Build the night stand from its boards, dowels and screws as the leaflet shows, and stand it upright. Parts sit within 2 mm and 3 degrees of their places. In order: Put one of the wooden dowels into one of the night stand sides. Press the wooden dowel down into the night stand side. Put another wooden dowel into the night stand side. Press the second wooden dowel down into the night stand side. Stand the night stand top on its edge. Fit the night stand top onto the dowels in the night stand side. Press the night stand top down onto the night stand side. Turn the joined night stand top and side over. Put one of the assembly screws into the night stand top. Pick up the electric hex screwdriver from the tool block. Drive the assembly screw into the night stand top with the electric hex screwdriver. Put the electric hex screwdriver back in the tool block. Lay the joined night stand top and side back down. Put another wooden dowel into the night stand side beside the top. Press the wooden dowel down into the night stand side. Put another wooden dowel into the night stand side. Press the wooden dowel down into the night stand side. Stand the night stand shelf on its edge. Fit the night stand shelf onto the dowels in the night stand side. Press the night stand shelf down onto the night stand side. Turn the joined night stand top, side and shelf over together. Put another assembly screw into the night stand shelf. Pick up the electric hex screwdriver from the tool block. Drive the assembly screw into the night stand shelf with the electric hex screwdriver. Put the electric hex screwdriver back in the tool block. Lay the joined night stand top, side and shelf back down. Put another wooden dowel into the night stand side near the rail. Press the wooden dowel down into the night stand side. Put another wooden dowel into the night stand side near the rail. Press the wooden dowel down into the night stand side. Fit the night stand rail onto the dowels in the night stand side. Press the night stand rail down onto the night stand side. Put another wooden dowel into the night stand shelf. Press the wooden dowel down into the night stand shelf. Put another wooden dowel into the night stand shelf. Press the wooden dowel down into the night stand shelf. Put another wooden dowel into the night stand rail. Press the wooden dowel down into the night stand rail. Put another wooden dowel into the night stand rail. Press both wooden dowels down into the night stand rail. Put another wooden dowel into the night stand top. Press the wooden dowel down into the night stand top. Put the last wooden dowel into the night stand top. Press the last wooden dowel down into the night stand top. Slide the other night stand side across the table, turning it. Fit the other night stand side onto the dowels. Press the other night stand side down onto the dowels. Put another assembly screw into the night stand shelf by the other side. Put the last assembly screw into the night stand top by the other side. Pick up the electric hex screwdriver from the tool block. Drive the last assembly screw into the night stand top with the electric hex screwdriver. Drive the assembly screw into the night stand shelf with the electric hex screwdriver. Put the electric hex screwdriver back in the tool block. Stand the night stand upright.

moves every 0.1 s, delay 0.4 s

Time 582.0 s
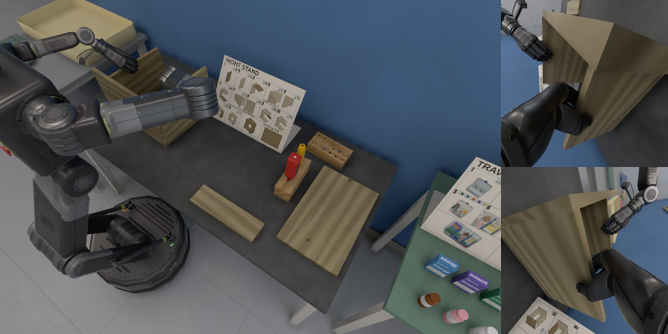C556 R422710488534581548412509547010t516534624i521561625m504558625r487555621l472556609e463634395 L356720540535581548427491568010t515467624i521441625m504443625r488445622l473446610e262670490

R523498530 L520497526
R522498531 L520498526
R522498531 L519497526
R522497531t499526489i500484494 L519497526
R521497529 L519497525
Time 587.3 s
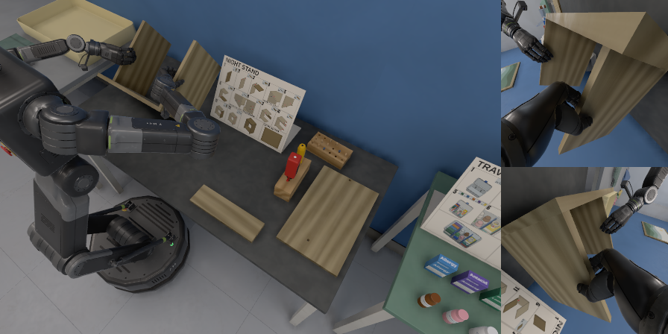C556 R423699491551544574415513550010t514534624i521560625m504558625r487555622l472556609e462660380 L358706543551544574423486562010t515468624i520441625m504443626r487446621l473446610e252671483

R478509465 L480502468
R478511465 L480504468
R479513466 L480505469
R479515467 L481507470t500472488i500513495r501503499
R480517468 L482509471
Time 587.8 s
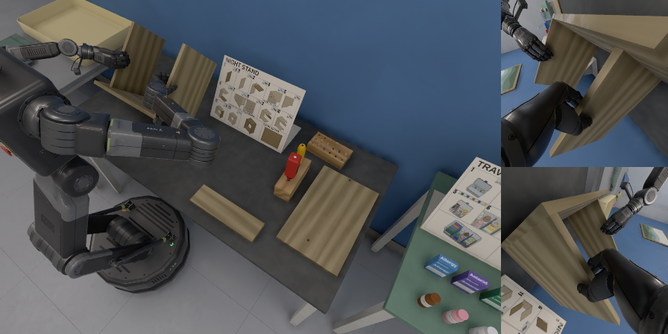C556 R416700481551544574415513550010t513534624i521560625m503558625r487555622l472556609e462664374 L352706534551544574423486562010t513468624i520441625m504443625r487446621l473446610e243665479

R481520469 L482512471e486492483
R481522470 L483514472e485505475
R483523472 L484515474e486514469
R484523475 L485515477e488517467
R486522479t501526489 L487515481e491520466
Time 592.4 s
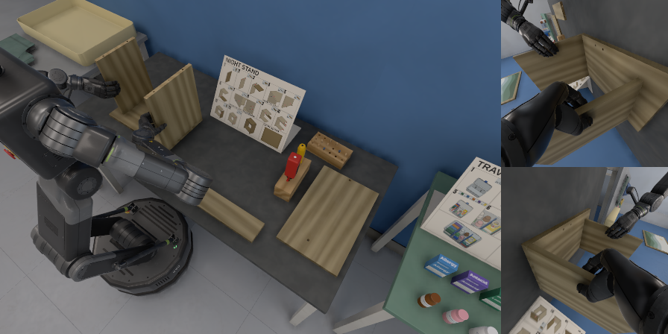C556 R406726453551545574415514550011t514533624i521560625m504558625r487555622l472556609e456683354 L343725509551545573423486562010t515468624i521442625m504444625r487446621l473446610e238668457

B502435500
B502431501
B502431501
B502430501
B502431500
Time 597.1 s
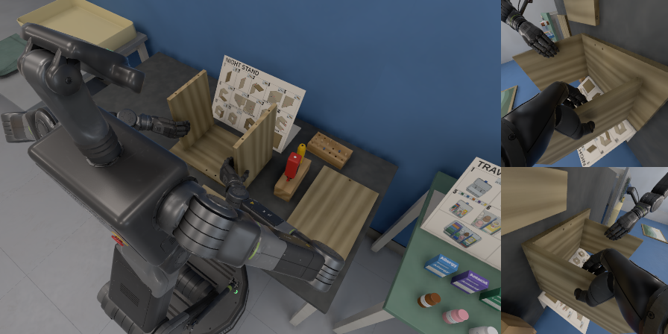C556 R488726396551545574415514550034t515522624i521571626m503571625r488572622l472574609e539683297 L426725452551544574423486562034t515478624i521429626m504429626r487428622l473427610e321669399

R467468540503501512500e484515548 L493492489
R468465547503500513500t494511499e484511553 L493492490
R473462551503500515500t491518498e486505553 L491490491500501500500
R479461550502500516500t491518498e489499549 L490487492
R488459550502500517500t492516497e494492545 L490483494499502500500
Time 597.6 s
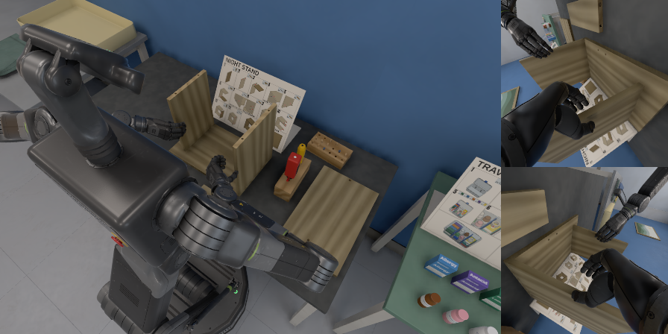C556 R476716393548548574414506551044t521513625i521571626m503571625r488572622l472574609e536687300 L422722447551544574423486562034t515478624i521429626m504429626r487428622l473427610e317664396

R497457550502500519500t492516497e497486540 L491481496
R510457550500501520500t493516497e505479533 L491481499499502500500
R522458548499502520500t493514497e512474526 L491481501500502501500e495499481
R534460545498502520500 L491481502e497506477
R544464539497502519500 L491481503500501500500e498509477
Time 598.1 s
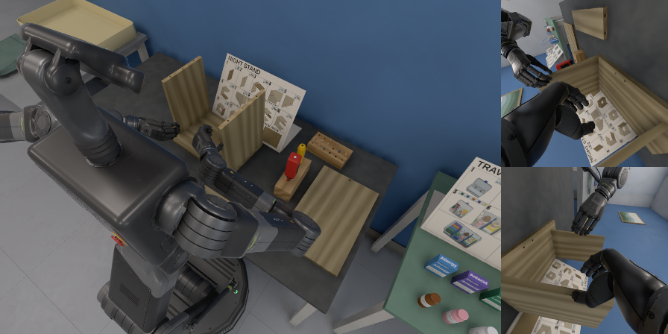C556 R464700415537555575417484553039t518517625i521571626m503571625r488572622l472574609e530689323 L417717442552545573424486563034t515478625i521429626m504429626r487428622l473427610e313659391

R553468531495503518500t496505499 L491480504e500510479
R558472524494504518500t497502500 L492480504e501511481
R561477516493505516500t503492502 L492480505e503512484
R562481510492505515500t505490502 L492480505e504512486
R563486505491506514500 L492480506e506514489
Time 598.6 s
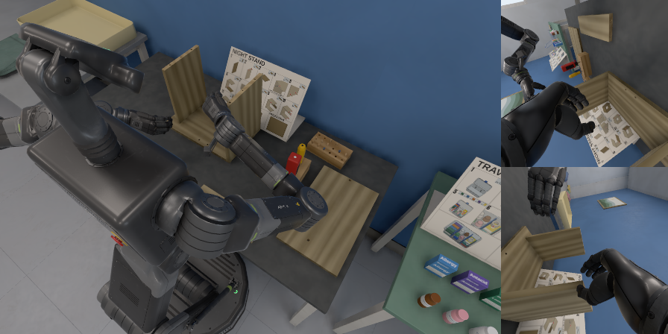C556 R473683435520567572427461557026t513530623i521571626m503571625r488572622l472574609e535678334 L412708442554545571425486565034t515478625i521429626m504429626r487428622l473427610e310659382

R564491502490507513500t502496501 L492480506e507515491
R563498497489509512500 L493481507e507515494
R562502495488510511500 L493480507e507513497
R559511491487511510500 L494480507e504507501
R558518490487512508500 L493480508e501501504
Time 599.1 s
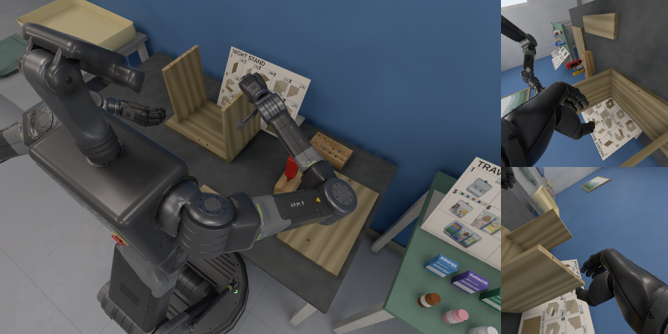C556 R501673442506578562444451567032t514524624i521572626m503571625r488572622l472574609e548660329 L408698445554545571426487566034t515478625i521429626m504429626r487428622l473427610e311665374

R554526489487513507500 L493481508500499500500
R549533490486514506500 L494480508
R543541492486515505500 L494480508
R539547495487516503500 L494480509501499500500
R533551498488516501500 L493481509
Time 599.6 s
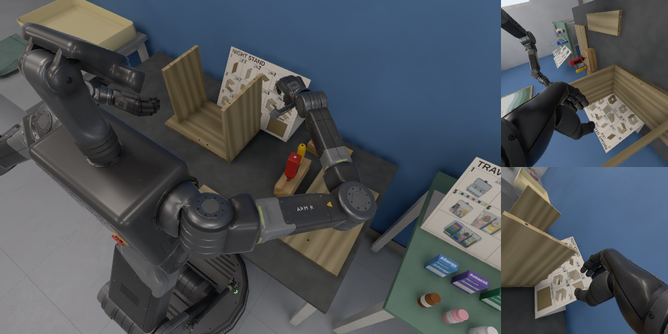C556 R529676438500589545465458584033t515523625i521571626m503571625r488572622l472574609e553652321 L404689448554545571426487566034t515478625i521429626m504429626r487428622l473427610e313669373

R530553501488515500500 L493481509500498500500
R526554504489514500500 L494483508
R523554506491514500500 L495484507500499500500
R519550507492512499500 L496486506501499500500
R516543508494510498500 L496487505
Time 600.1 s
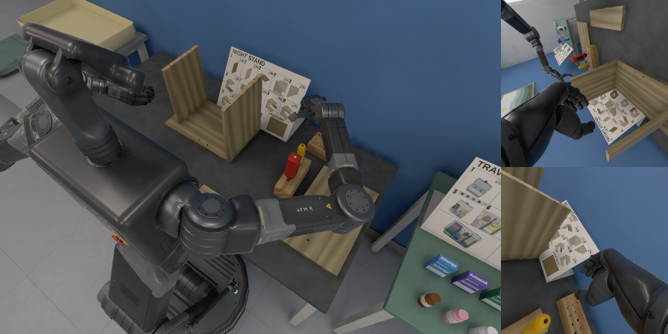C556 R550696434501597524491476597033t515523625i521571626m503571625r488572622l472574609e552654322 L401680452553545572425486564034t515478625i521429626m504429626r487428622l473427610e313668376

R514538509495508498500e485509525 L496488504e498494504
R512534508496507498500e484507524 L496488504500499500500
R510527506497506499500 L497490503
R507519504498505499500 L498492503
R504510502 L499496501
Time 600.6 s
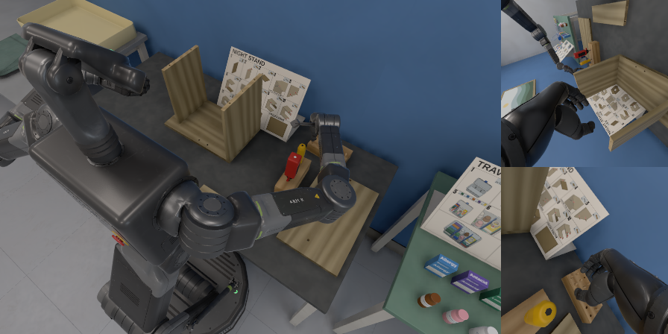C556 R561721436504600508512492599033t515523625i521571626m503571625r488572622l472574609e546661332 L398673456552545573423486563034t515478625i521429626m504429626r487428622l473427610e313666379

hold
hold
hold
hold
hold
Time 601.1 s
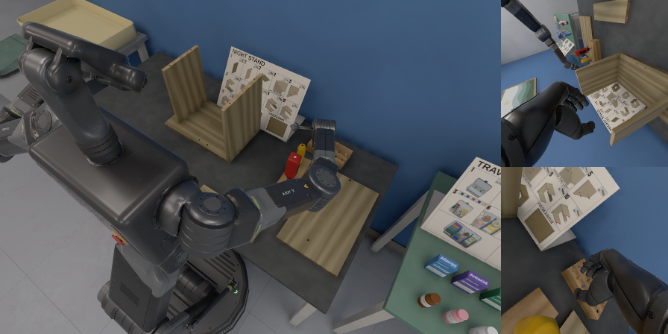C556 R565733439506600502520496598033t515523625i521571626m503571625r488572622l472574609e540664341 L396669458551545573423487562034t515478625i521429626m504429626r487428622l473427610e312664380

hold
L501498498
hold
hold
L500499499
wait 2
Rt500496501i501505501m501502501r500499500
Rt500486502i501516502m501511502r500487493l501495499
Rt500474501i502523501m501523502r501473477l504478490
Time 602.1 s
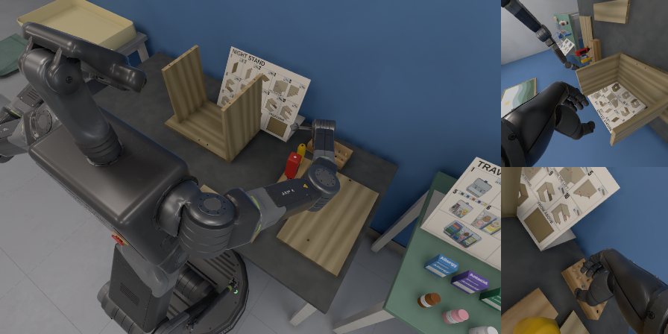C556 R565733439507600503520496598033t515523625i521571626m503571625r488572622l472574609e540664341 L396669458551545573423487562034t515478625i521429626m504429626r487428622l473427610e312664380

Rt501471498i502527498m502530500r502471457l507465469
Rt501480496i502519497m502524498r502483456l505474459
Rr500497473l501490464
Rt500496499r500500491l500499481
Rr500500498
Rr501500498l501500498
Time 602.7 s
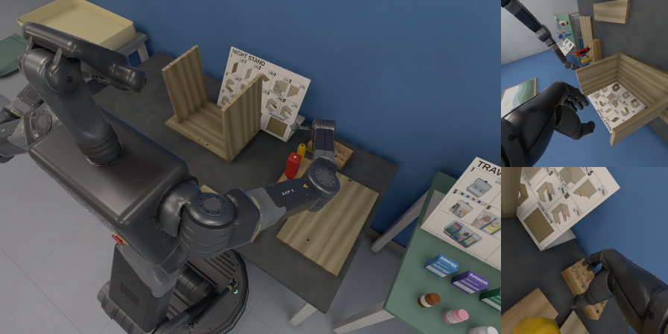C556 R565733439507600503520496598082t515498626i523596627m505593628r489544596l477549597e540664341 L396669458551545573423487562034t515478625i521429626m504429626r487428622l473427610e312664380

Rr501500498l501501499 B501500499
Rr500500498 B509500496
Rr500500498 B522499492
R502502501499500500500 B536499487
B545499483
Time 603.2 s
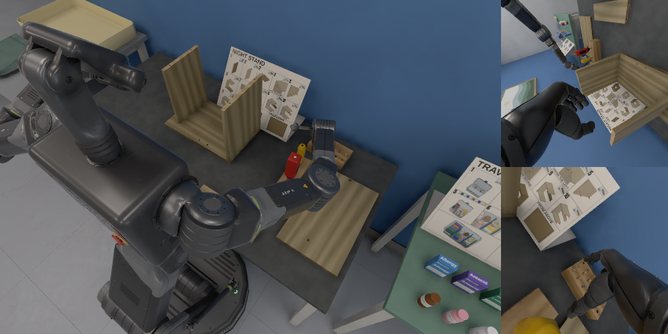C556 R565733439507600503520496598096t515487623i524604625m506606625r490540569l479538561e540664341 L396669458551545573423487562034t515478625i521429626m504429626r487428622l473427610e312664380

B547499482
R502500501 B541498485
B528499490
hold
hold
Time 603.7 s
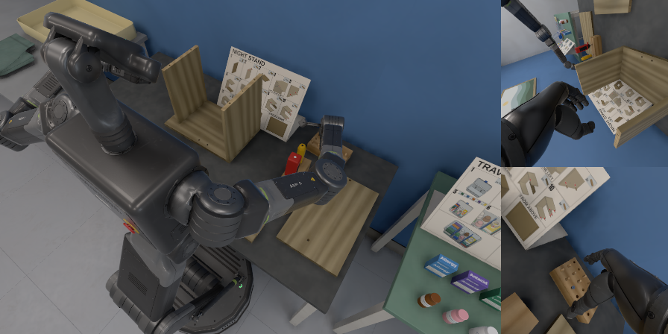C556 R576733444507600502524496597096t515487623i524604625m506606625r490540566l479539560e547664348 L408669469554545571425487565034t515478625i521429626m504429626r487428622l473427610e322664395

hold
hold
hold
hold
hold
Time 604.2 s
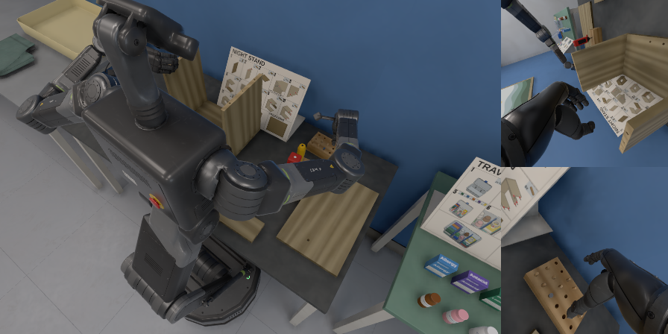C556 R588733449507600501527497596096t515488623i524604625m506606625r490540566l479539560e557664353 L421669479556545570427486567034t515478625i521429626m504429626r487428622l473427610e331665406

hold
hold
hold
hold
hold
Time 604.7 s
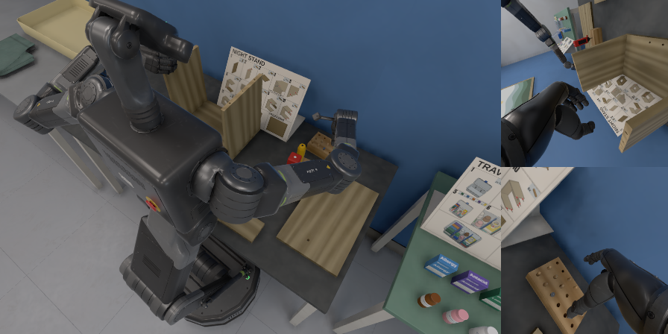C556 R588734449507600501527497596096t515488623i524604625m506606625r490540566l479539560e556664354 L421669480556545570427487567034t515478625i521429626m504429626r487428622l473427610e331664407

R501502500e497510499 L501501499e510522501
R500507500e490527499 L501507499e529556505
R500514499e485542499 L501513499e542575509
R501515499e483543501 L501514500e543568511
R502510499e484533502 L501509499e534546510
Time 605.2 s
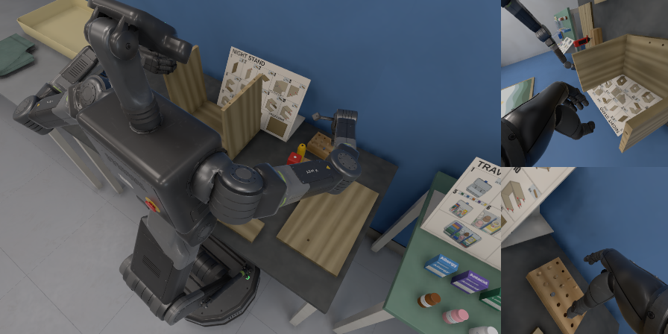C556 R587733449507600501527497596096t515488623i524604625m506606625r490540566l479539560e556664354 L420669479556545570427487567034t515478625i521429626m504429626r487428622l473427610e331664407

Re488518503 L501502499e521523507
hold
hold
R500500498
hold
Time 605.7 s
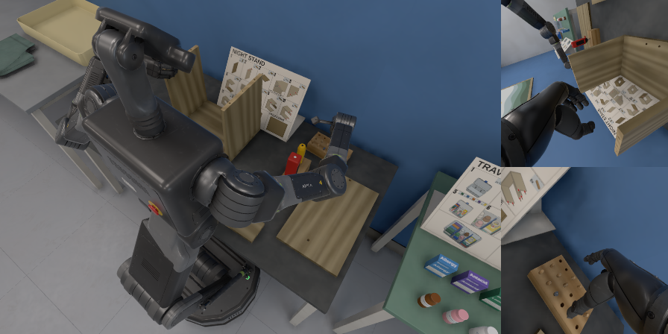C556 R587738449507600501527497596096t515488623i524604625m506606625r490540566l479539560e550680354 L420674479556545570427487567034t515478625i521429626m504429626r487428622l473427610e347691410

hold
hold
hold
hold
hold
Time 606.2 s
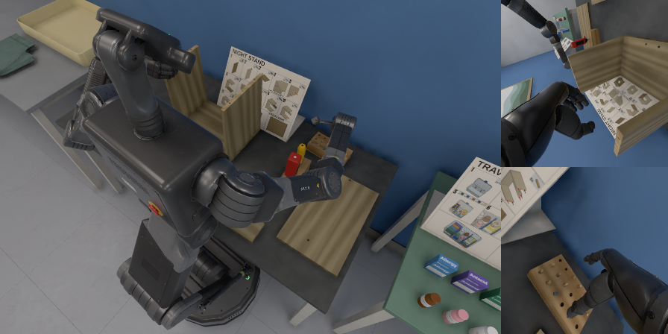C556 R587738449507600501527497596096t515488623i524604625m506606625r490540566l479539560e548682354 L420674479556545570427487567034t515478625i521429626m504429626r487428622l473427610e349693411

hold
Ri500502499r500500501
Ri499502499m499500500r499499515l501498506
Ri498502499m498500500r498512540l500501527
Ri498503499r496545552l496526546
Rr498559538l491560536
Rr499552513l491560514
Rr501524500l497536496
Rr500512498l501511495
R498497499500499500500t500503501i500497501m500497500r500498499l502493503
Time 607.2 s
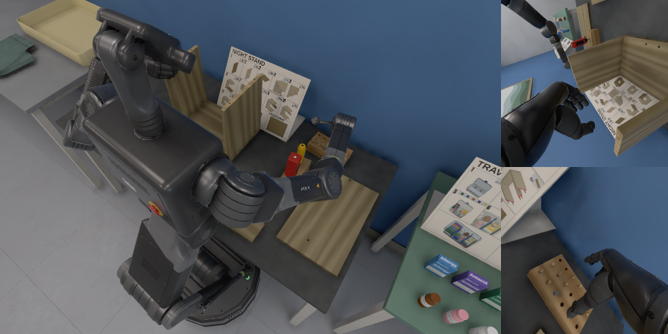C556 R587739449507600501527497596096t515488623i521604625m505606625r487566618l477551601e548682354 L420674479556545570427487567034t515478625i521429626m504429626r487428622l473427610e349693411

R490491495501496501500t500509501i500491501m500491500r500491499l500495502
R480482491501492501500t500511501i500489501m500488500r500489500l500493503
R468472487502488502500t499511500i500488500m500488500r500488500l500492502
R458465487502485502500t499512500i500489500m500488500r500487500l500488502
R452462488502483502500t500513500i500489500m500488500r500488500
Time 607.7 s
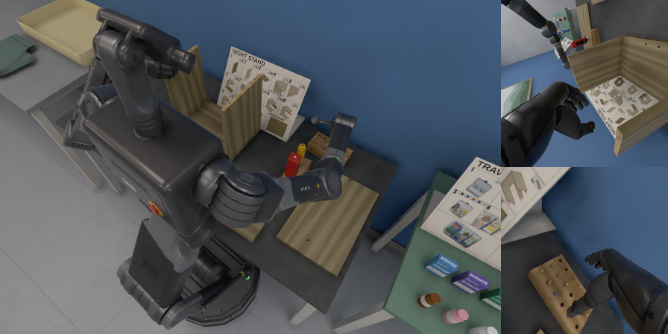C556 R587738449507600502526497597096t515489623i521604625m504605625r487601622l472597606e548682354 L420674479556545570427487567034t515478625i521429626m504429626r487428622l473427610e349693411

R450461491501481502500t500508500i500495500m499493500r500498500l500497501
R449461494501480502500t501509500i500497500m500499500r500499500l500501500
R450462496500480502500t500501500i500498500m500498500r500498500l500499500
R450461497500481502500t500502500
R451460498500481502500t500512498i500493499m500494499
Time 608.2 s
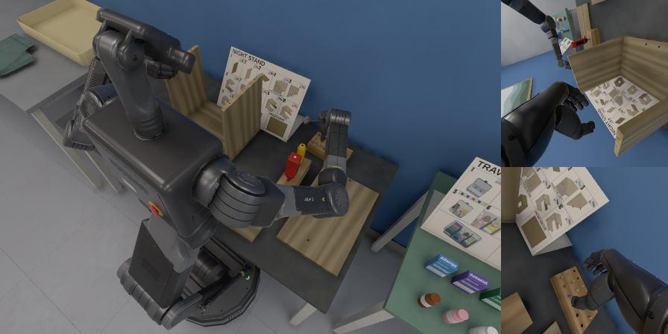C556 R569724444504600506504494600061t515509624i521584626m504585625r487582622l472583609e552684343 L420674479556545570427487567034t515478625i521429626m504429626r487428622l473427610e349693411

R450461498500480502500t500502500i500498500m500497500
R449461498499479502500t500506500i500496500m500497500
R450462497498479502500t500495501i500501500m500500501
R450462497498479501500
R449463496498479501500
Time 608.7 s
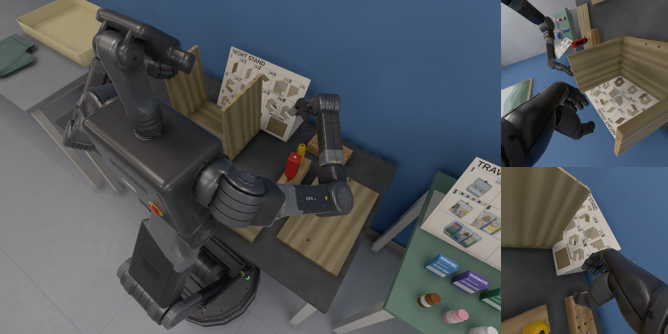C556 R545705443500600507473493596046t515519624i521579625m504580625r487580622l472582609e554682342 L420674479556545570427487567034t515478625i521429626m504429626r487428622l473427610e349693411

R448465495498479501500m500500499
R446468494497479502500
R445472495496479501500
R442477496496479501500
R441482499496479501500
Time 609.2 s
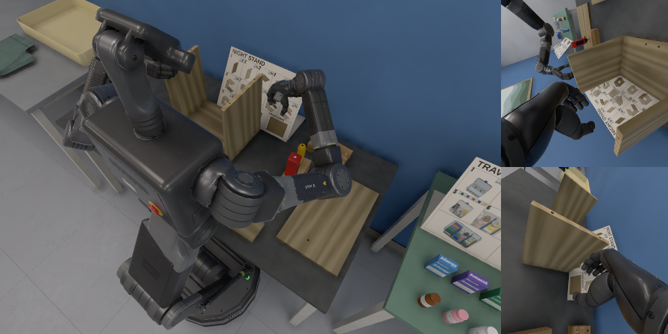C556 R520688442496600504442494581049t515515625i521579625m504580626r487580622l472582609e553676353 L420674479556545570427487567034t515478625i521429626m504429626r487428622l473427610e349693411

R444489502495481502500
R449495504495484502500
R463499504497489501500
R477501502499493501500
R491500501
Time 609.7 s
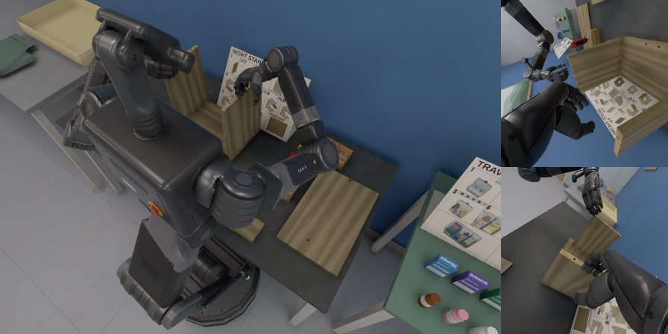C556 R492676440495600496418498557050t515515625i521579625m504579625r487580622l472582609e546669369 L420674479556545570427487567034t515478625i521429626m504429626r487428622l473427610e349693411

hold
hold
hold
hold
hold
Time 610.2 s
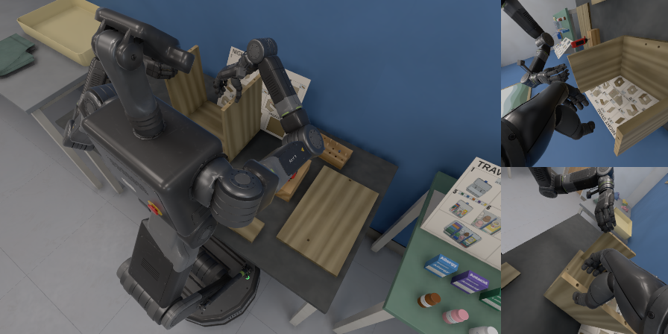C556 R478676442494599492410498544050t515515625i521579625m504579625r487580622l472582609e536667379 L420674479556545570427487567034t515478625i521429626m504429626r487428622l473427610e349693411

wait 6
R500505498
R500510498
R500516497499500500500
R500519497
R500520496
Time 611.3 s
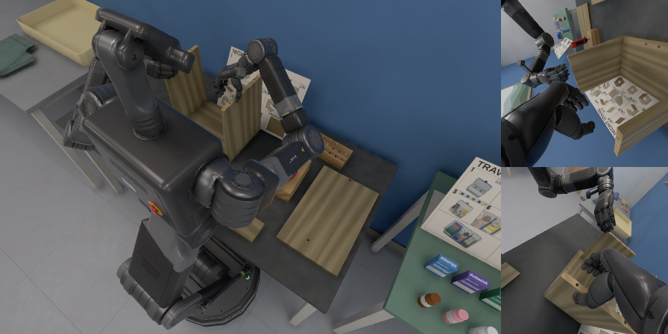C556 R478676442494599492410498544050t515515625i521579625m504579625r487580622l472582609e536667379 L420674479556545570427487567034t515478625i521429626m504429626r487428622l473427610e349693411

R500519497
R500517497
R499515498
R500512498
R500509499
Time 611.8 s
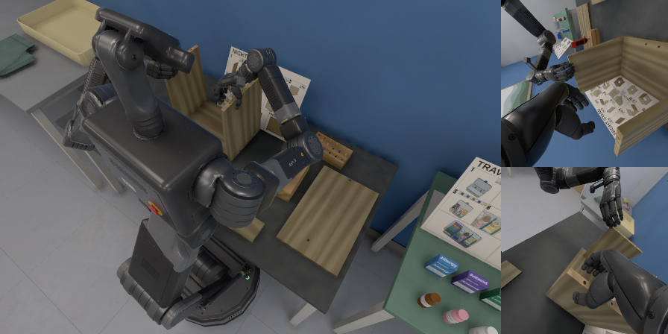C556 R478685441494599491410499544050t515515625i521579625m504579625r487580622l472582609e536671377 L420674479556545570427487567034t515478625i521429626m504429626r487428622l473427610e349693411

hold
hold
hold
Rt500503500i500497500m500498500r500497500l500497500
Rt500505500i500495500m500496500r500495500l500495500
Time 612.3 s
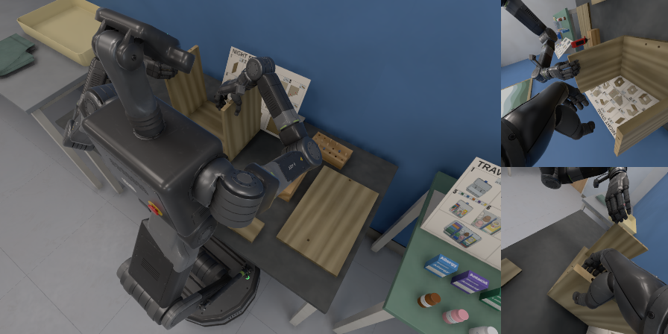C556 R477691440494599491410499544050t515515625i521579625m504579625r487580622l472582609e536675375 L420674479556545570427487567034t515478625i521429626m504429626r487428622l473427610e349693411

Rm500496500r500495500l500495500
Rt500505500i500496500m500496500r500495500l500495500
Rt500504499i500496500m500496500r500495500l500495500
Rt500504500i500496501m500496501r500495500l501495500
Rt500504500i500496500m500496500r500495500l501495500
Ri500495500m500495500r500495500l500495500
Rt500504500i500494500m500495500r500495500l500495500
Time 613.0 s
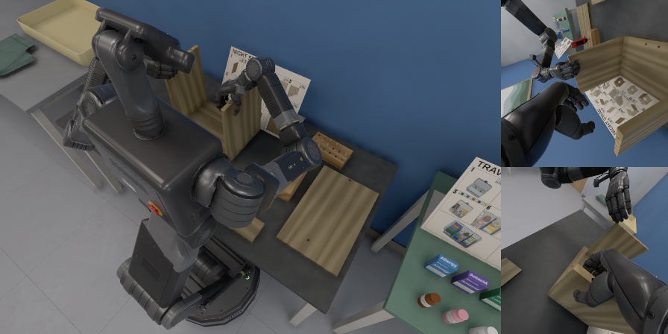C556 R477691440494599491410499544040t515520625i521574625m504575625r487575622l472576609e536675374 L420674479556545570427487567034t515478625i521429626m504429626r487428622l473427610e349693411

Rt500504500i500495500m500495500r500495500l500495500
Rt499504500i500494500m500495500r500495500l500495500
Rt499504500i500494500m500495500r500495500l500495500
Rt500504500i500494500m500495500r500495500l500495500
Rt500505500i500499500m500495500r500495500l500495500
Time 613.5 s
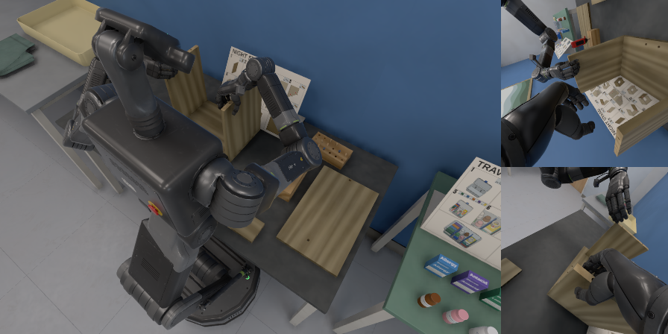C556 R477691440494599491410499544027t516525624i521567626m504568625r488567622l472568609e536675374 L420674479556545570427487567034t515478625i521429626m504429626r487428622l473427610e349693411

Rt500505500m500495500r500495500l500495500
Rt500500499i500500499m500495500r500495500l500495500
Rt501510497i500492498m500498499l500497500
R501500499t503530487i499481493m500492496r501496498
Rt507546474i498473488m500487493r501493497
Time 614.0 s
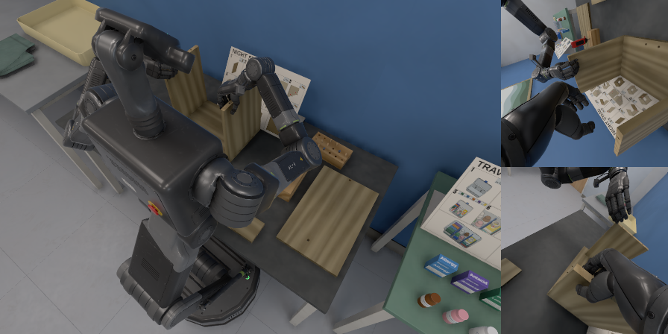C556 R477691440494599491410499544014t515531625i521561626m504560625r487559622l472560609e536675375 L420674479556545570427487567034t515478625i521429626m504429626r487428622l473427610e349693411

Rt508550467i498470485m501485492r501492496
hold
Ri498469484m501485492
Rt507548468i498469484
hold
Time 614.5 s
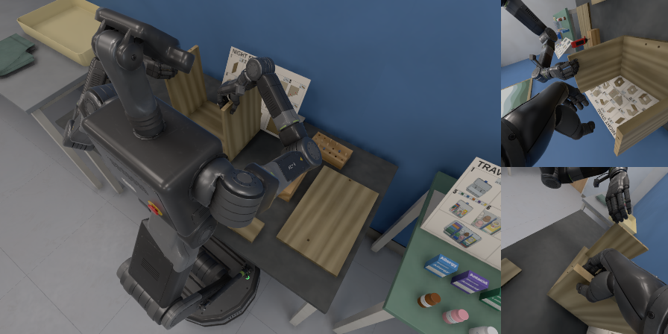C556 R477691440494599491410499544010t516534624i522560626m504558625r488555622l472555609e536675374 L420674479556545570427487567034t515478625i521429626m504429626r487428622l473427610e349693411

hold
R502499496
R503499492
R504499487
R506499482
R508499476
R510499471
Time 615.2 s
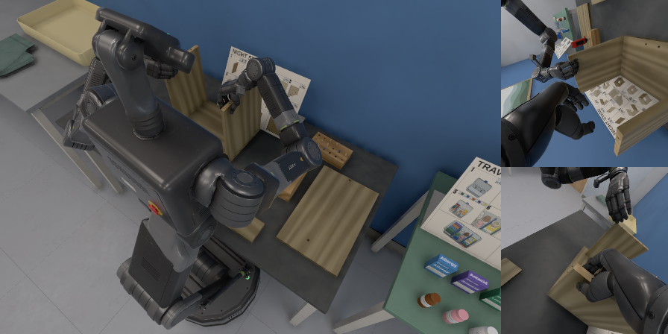C556 R477691440494599491410498544009t516535623i521560626m505558625r487555622l472555609e536675374 L420675479556545570427487567034t515478625i521429626m504429626r487428622l473427610e349693411

R510499467
R511499467
R510499468
R510499468
R510499467t506547469m500484491
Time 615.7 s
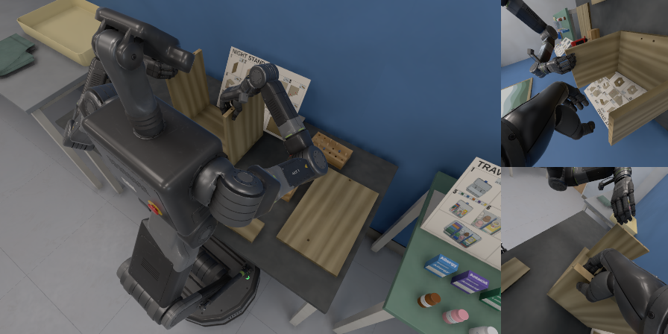C556 R480691431494599491410498544009t516535623i521560626m505558625r487555622l472555609e540678369 L420674479556545570427487567034t515478625i521429626m504429626r487428622l473427610e349693411

R511499467
R511499467
R510499468
R510499469
R509499471
